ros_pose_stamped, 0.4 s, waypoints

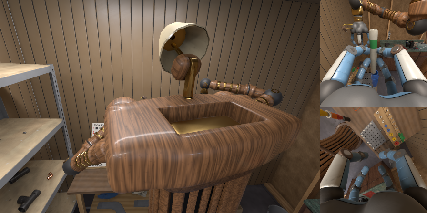R 441 -386 590, 0 0 -100, -17 -99 0, 49, tips 0 -34 179, 35 0 179, 0 34 179, -35 0 179. L 419 -72 682, -26 -97 0, -68 19 71, 31, tips 0 25 179, 25 -1 179, 0 -26 179, -25 0 179. Base. Camera -453 298 1127, 86 -33 -39, -33 -94 5
right_pose: {position: {x: 0.4411, y: -0.3863, z: 0.5896}, orientation: {x: 0.997, y: -0.083, z: -0.001, w: 0.000}}
right_gripper: {position: 0.0492}
right_thumb: {thumb_x: 0.0000, thumb_y: -0.0343, thumb_z: 0.1785}
right_index: {index_x: 0.0350, index_y: -0.0002, index_z: 0.1791}
right_middle: {middle_x: 0.0002, middle_y: 0.0345, middle_z: 0.1788}
right_ring: {ring_x: -0.0345, ring_y: 0.0003, ring_z: 0.1785}
left_pose: {position: {x: 0.4192, y: -0.0721, z: 0.6816}, orientation: {x: 0.611, y: -0.354, z: 0.182, w: 0.684}}
left_gripper: {position: 0.0308}
left_thumb: {thumb_x: 0.0000, thumb_y: 0.0248, thumb_z: 0.1789}
left_index: {index_x: 0.0250, index_y: -0.0006, index_z: 0.1790}
left_middle: {middle_x: 0.0002, middle_y: -0.0256, middle_z: 0.1787}
left_ring: {ring_x: -0.0249, ring_y: 0.0002, ring_z: 0.1788}
base: {forward: 0.0000, left: 0.0000, turn_left: 0.000}

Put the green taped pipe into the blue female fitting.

right_pose: {position: {x: 0.4410, y: -0.3861, z: 0.5897}, orientation: {x: 0.997, y: -0.083, z: -0.001, w: 0.001}}
right_gripper: {position: 0.0493}
right_index: {index_x: 0.0351, index_y: -0.0002, index_z: 0.1791}
right_middle: {middle_x: 0.0002, middle_y: 0.0346, middle_z: 0.1788}
right_ring: {ring_x: -0.0346, ring_y: 0.0003, ring_z: 0.1785}
left_pose: {position: {x: 0.4139, y: -0.0703, z: 0.6747}, orientation: {x: 0.613, y: -0.356, z: 0.182, w: 0.681}}
left_gripper: {position: 0.0154}
left_thumb: {thumb_x: 0.0010, thumb_y: 0.0178, thumb_z: 0.1759}
left_index: {index_x: 0.0153, index_y: 0.0043, index_z: 0.1743}
left_middle: {middle_x: -0.0038, middle_y: -0.0186, middle_z: 0.1757}
left_ring: {ring_x: -0.0169, ring_y: -0.0047, ring_z: 0.1748}
base: {forward: 0.0001, left: 0.0002, turn_left: 0.000}
